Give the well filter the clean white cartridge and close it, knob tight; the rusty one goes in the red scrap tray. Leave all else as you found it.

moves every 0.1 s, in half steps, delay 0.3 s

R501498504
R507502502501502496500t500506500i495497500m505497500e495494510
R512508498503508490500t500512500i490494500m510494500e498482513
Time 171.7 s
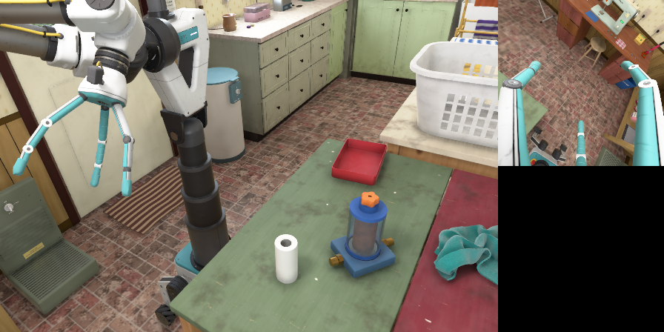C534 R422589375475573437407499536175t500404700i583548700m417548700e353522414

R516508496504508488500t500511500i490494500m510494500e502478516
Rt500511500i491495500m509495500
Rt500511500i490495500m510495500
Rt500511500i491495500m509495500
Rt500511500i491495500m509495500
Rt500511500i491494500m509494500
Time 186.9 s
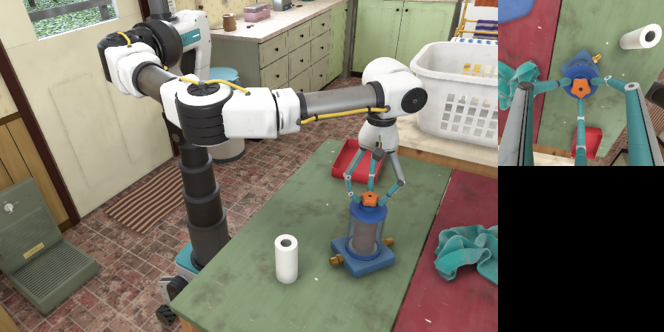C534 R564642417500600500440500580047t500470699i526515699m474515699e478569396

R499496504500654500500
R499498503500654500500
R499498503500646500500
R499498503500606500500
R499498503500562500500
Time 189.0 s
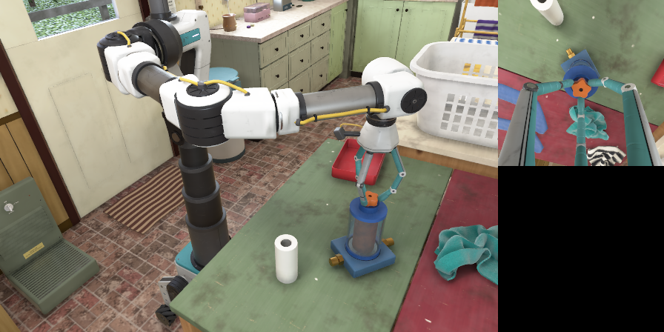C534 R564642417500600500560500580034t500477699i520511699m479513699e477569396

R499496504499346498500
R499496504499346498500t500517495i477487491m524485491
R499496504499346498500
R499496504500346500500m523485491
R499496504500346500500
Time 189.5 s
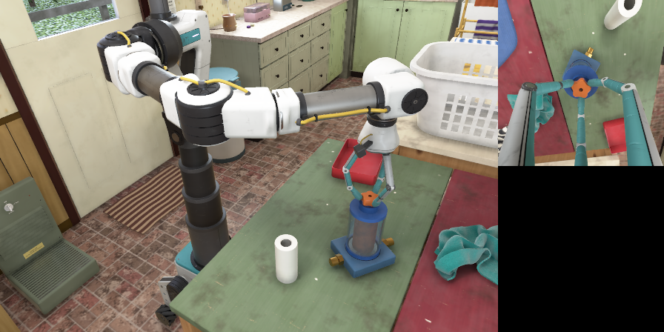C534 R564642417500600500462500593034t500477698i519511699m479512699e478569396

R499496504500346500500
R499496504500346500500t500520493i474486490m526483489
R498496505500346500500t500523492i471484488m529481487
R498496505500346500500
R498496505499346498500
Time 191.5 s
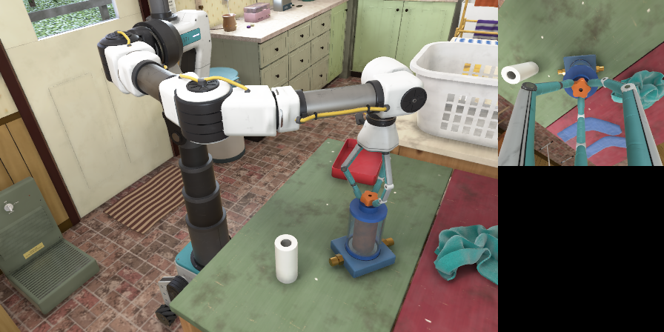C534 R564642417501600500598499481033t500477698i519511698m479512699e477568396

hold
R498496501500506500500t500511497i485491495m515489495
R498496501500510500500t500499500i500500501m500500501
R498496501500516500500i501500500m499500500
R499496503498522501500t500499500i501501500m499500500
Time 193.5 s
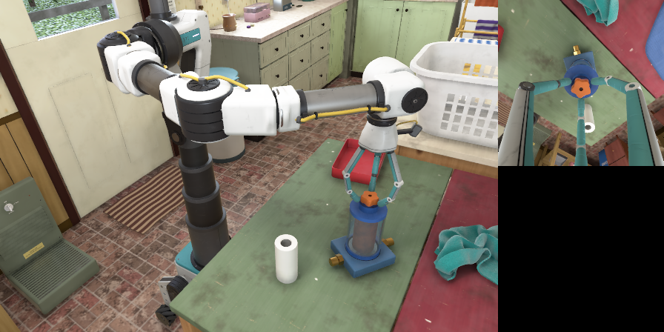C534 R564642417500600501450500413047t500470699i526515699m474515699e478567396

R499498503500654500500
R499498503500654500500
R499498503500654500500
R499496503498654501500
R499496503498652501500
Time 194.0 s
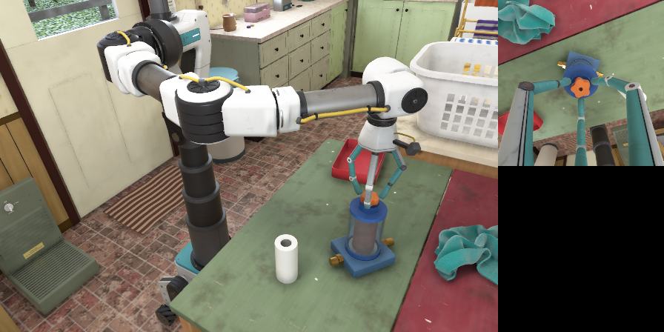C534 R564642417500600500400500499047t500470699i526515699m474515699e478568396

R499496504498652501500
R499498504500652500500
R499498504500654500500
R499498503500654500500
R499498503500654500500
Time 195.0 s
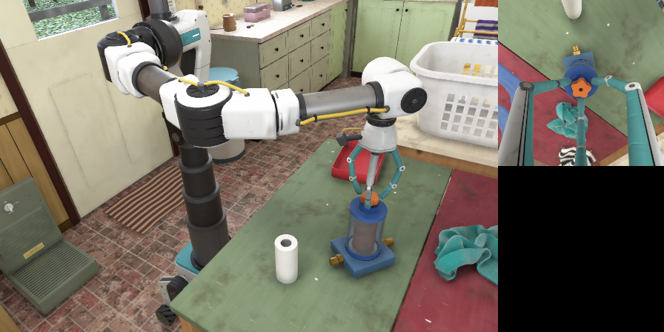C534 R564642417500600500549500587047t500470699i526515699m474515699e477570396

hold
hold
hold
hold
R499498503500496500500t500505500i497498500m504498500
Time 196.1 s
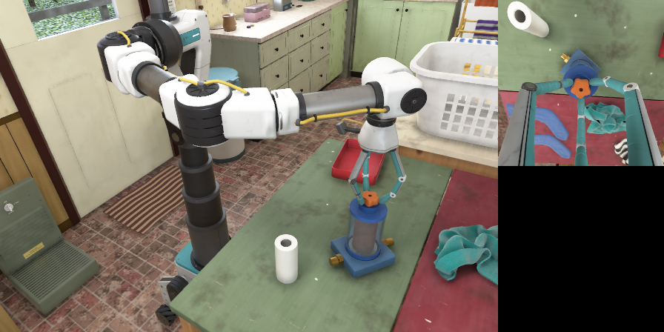C534 R564642417500600500586499550039t500475699i523513699m478513699e477569396

R501498502500384500500t500512497i489493496m513493496
R499498503500362500500t500517495i484489493m519489493
R499496503500352500500t500517495i480486492m521488493
R499496504500348500500t500518495i480485492m521488493
R499496503500346500500
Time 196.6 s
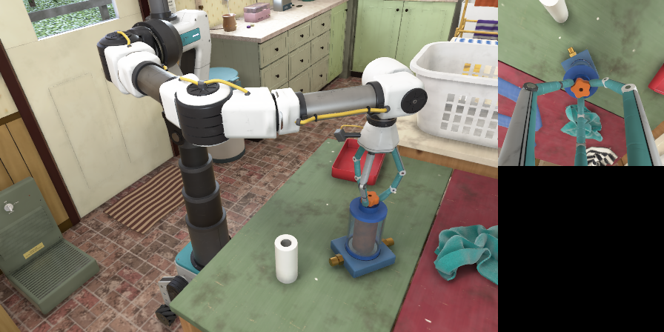C534 R564642417500600500552500586035t500477699i520513699m479512699e477569396

R499496504500346500500
R499496504500346500500t500519494i479484491m523488492
R498496505499346498500t500517495i480485492m521489493
R497496503499346498500
R497496503500346500500i480485492
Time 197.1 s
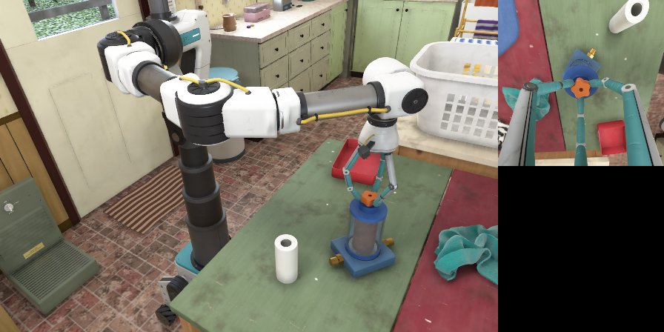C534 R564642417500600500453500588034t500477699i519513699m480511699e478569396

R499496503500346500500
R499496503500346500500t500520493i477483490m524488491
R499496503500346500500t500523493i474481489m527486490
R499496503500348500500t500518495i480484492m521489493
R499496503500348500500
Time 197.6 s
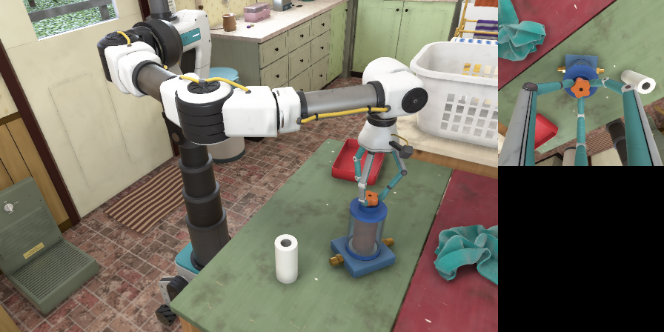C534 R564642417500600500400500503034t500477699i520513699m480512699e478568396

R499496503500348500500
R499496503500346500500
R499496503500346500500
R499496503500346500500
R499496503500346500500
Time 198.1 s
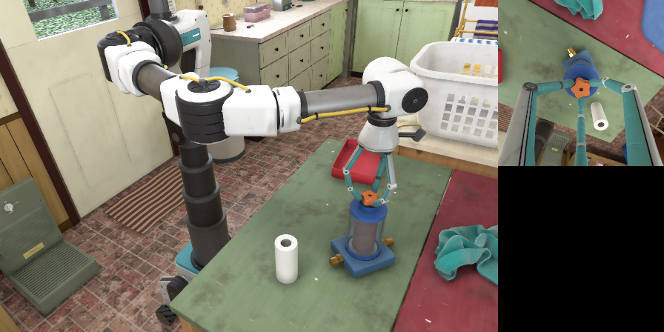C534 R564642417500600500447500415034t500477699i520513699m481512699e478568396

R499496503502346499500
R499496503500346500500
R499496503500346500500i480484492
R499496503500346500500
R499496503500354500500m520489493
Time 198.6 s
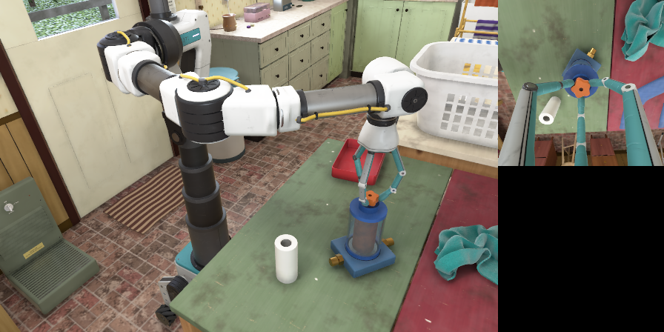C534 R564642417500600500547500412034t500477699i520513699m481512699e478568396

R499496503500392500500
hold
hold
hold
hold
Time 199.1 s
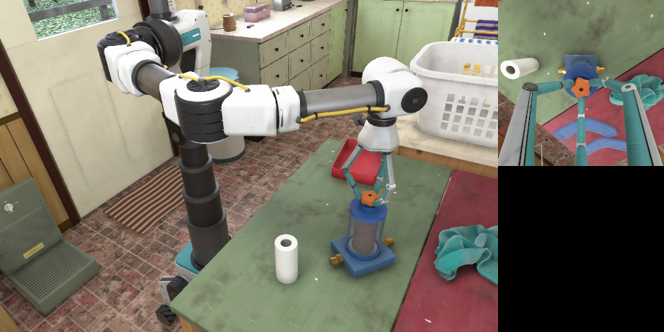C534 R564642417500600500599500485034t500477699i520512699m481512699e477568396

hold
R499496504500504500500t500509498i490492497m510494497
R499496504500508500500t500501500i500500501m500500501
R499496504500514500500t500499500i501500500m499500500
R499498504500522500500t500499500i501501500m499501500
R499498504500536500500t500498499i501501499m499501499
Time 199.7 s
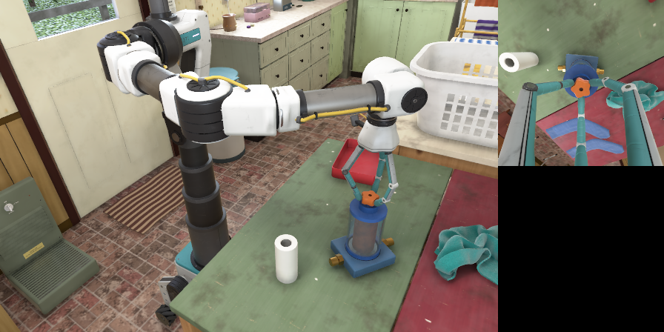C534 R564642417500600500600500490035t500476699i521513699m480512699e477568396

R499498503500552500500t500498499i502501499m498501499
R499498503500584500500t500496500i503502500m497501500
R499498503500614500500t500497500m497501500
R499498503500638500500
R499498503500648500500t500499500i501500500m498500500
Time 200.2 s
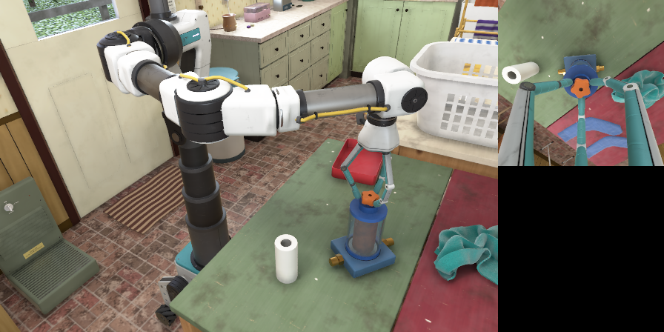C534 R564642417500600500595500469041t500473699i524514699m478514699e478568396

R499498503500652500500e497496499
R499498503500654500500
R499496503498654501500
R499498504498654501500
R499498504500654500500
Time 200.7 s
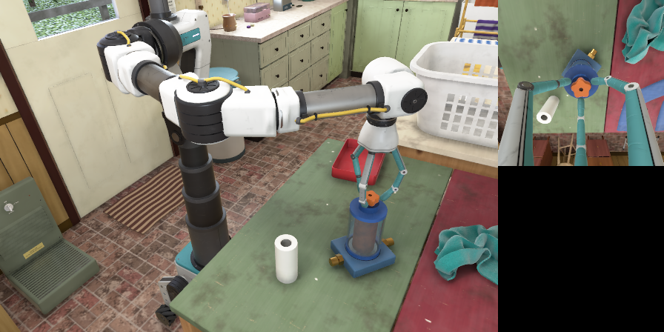C534 R564642417500600500532500405047t500470699i526515699m475515699e477568396

R499498504500654500500
R499498503500654500500
R499498503500652500500
R499498503500652500500t500500501
R499498503500652500500
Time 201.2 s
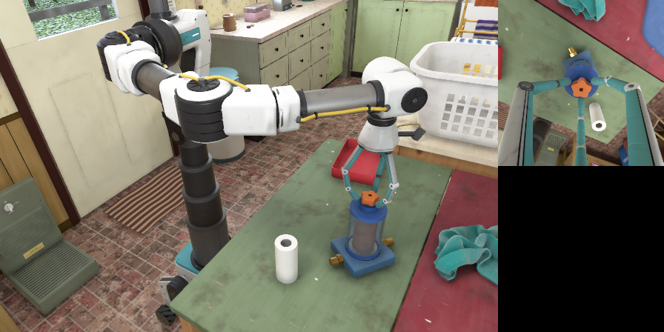C534 R564642417500600500433500425047t500470699i526515699m474515699e478568396

R499498503500654500500
R499498503500654500500
R499498504498654501500
R499498504498654501500
R499498504500654500500
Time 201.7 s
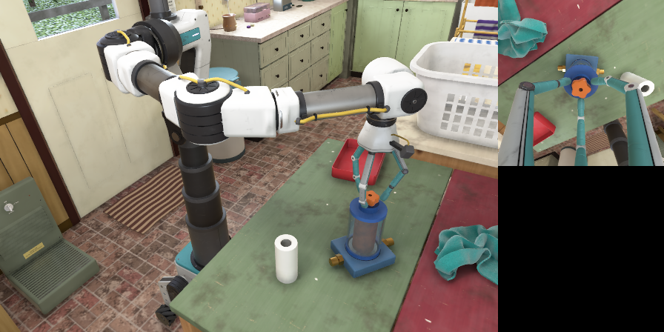C534 R564642417500600500402500520047t500470700i526515699m474515699e477568396

R499498503500654500500
R499498503500654500500
R499498503500654500500
R499498504500652500500
R499498503500652500500e502496499
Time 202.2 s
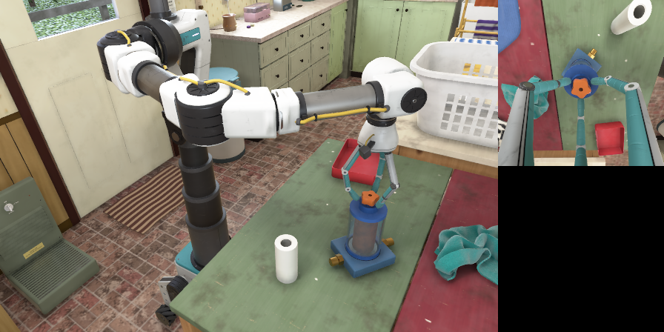C534 R564642417500600500468500595047t500470700i526515699m474515699e477569396

R499498503500652500500
R499496503500646500500
R499496503500608500500
R499496503500562500500
hold
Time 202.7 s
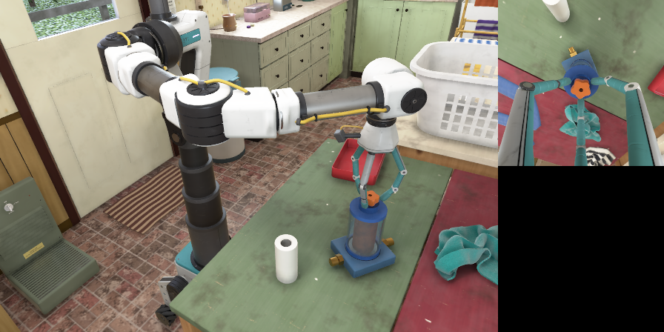C534 R564642417500600500566500575047t500470700i526515699m474515699e477569396

hold
R499498504500502500500
hold
hold
hold
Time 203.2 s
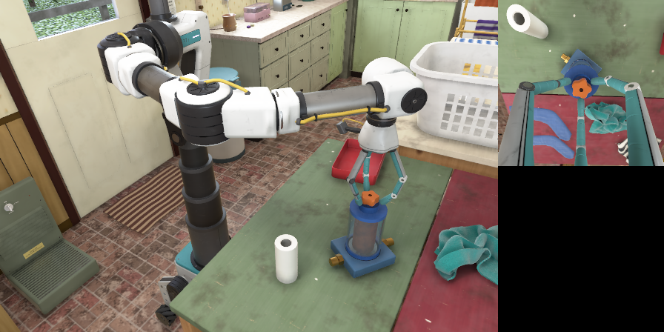C534 R564642417500600500589500546047t500470700i526515699m474515699e477569396

R499496503500496500500t500506500i496497500m503498501
R499496503500492500500
R499496503500484500500t500506500i496497500m504498500
R499498503500478500500t500501500i496498500m505497500
R501498502500464500500i499500500m505497500
R501498502500448500500t500506498i495496498m506497498
R499498503500416500500t500515496i485490495m515493495
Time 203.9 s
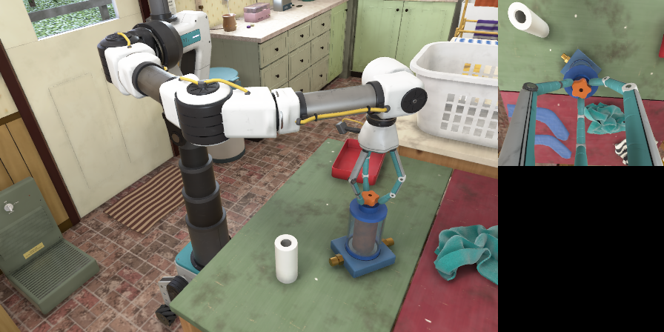C534 R564642417500600500586500550038t500475700i522513700m477513700e477569396

R499498503500386500500t500522493i475484490m524488490
R499496504500362500500t500522493i474483489m526487490
R499496504500352500500i474482489
R498496505499348498500
R498496505499346498500i475481489m526488490
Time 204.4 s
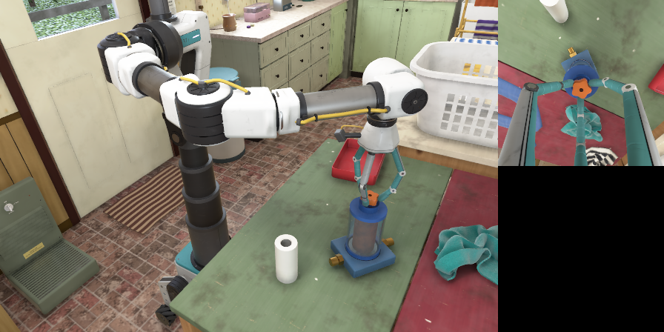C534 R564642417500600500552500585034t500478699i520513699m479511699e478569396

R498496505499346498500
R498496505500346500500
R498496505500346500500
R497496503500346500500
R497496503500346500500i475481489m526489490
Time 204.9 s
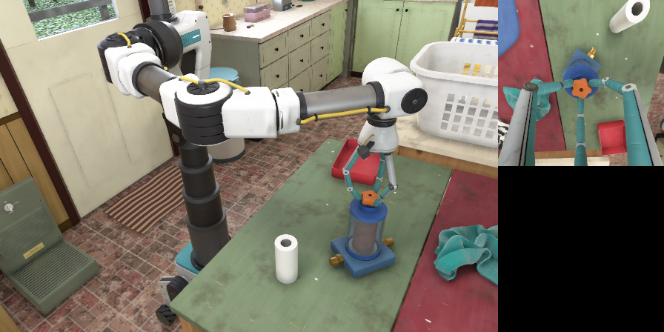C534 R565642417500600500453500588033t500478699i520513699m480511699e477569396

R497496503500346500500
R497496503500346500500i476481490
R497496503500346500500
R496496501500346500500
R498496501500346500500
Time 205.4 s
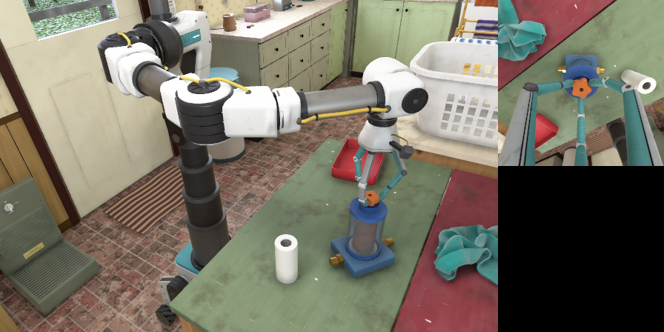C534 R565642417500600500400500503033t500478699i521512699m481512699e478568396

R498496501500348500500
R498496501500348500500
R498496501500348500500
R499496503500346500500
R501496502500346500500
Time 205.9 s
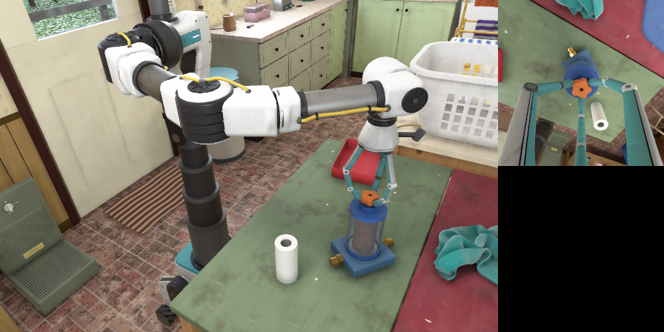C534 R564642417500600500447500415033t500478699i521512699m481512699e478568396

R501496502500346500500m524488491
R501494502500346500500
R501494502500346500500
R499492503500346500500
R499490504500354500500
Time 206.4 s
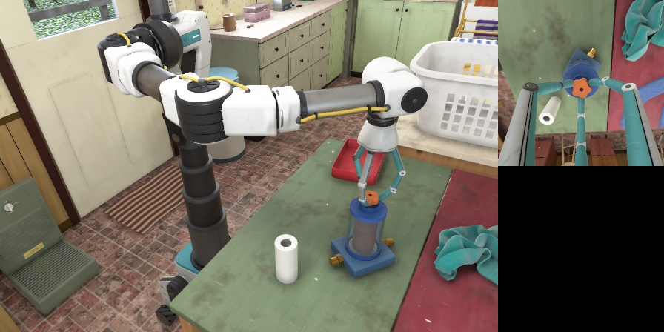C534 R564642417500600500547500412033t500478699i521512699m481512699e478568396

R499488504500392500500
hold
R499488504
hold
R499488504500498500500
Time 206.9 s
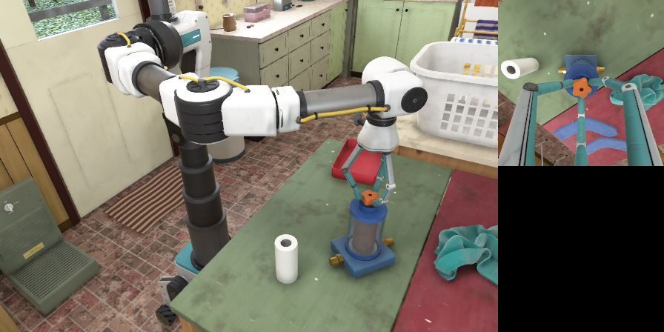C534 R564642417500600500599500485033t500478699i522512699m481512699e477568396

hold
hold
hold
R498496505i474481489m523487491
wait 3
R499496504
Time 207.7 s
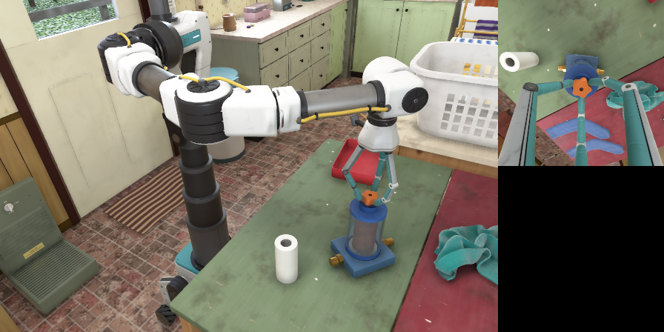C534 R564642417500600500600500491033t500478699i522512699m481512699e477568396

hold
hold
hold
R499498504
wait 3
R499492504500504500500t501516495i479485492m518490494
R499488504500508500500t500506498i492494497m507496498
R499488504500514500500t500499500i501500500m499500500
R499488504500522500500t500499500i501501500m499501500
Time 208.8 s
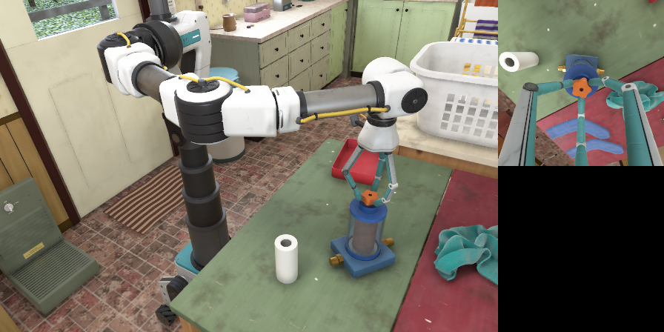C534 R564642417500600500600500491033t500478699i522512699m481512699e478568396

R498490505500536500500t500499500i501501500m499501500
R498496505498552501500t500499500i502501500m499501500
R499500503498584501500t500496500i504502500m496502500
R499500503498614501500t500495500i502502500m495501500
R499500503500638500500t500497500i501501500m497501500
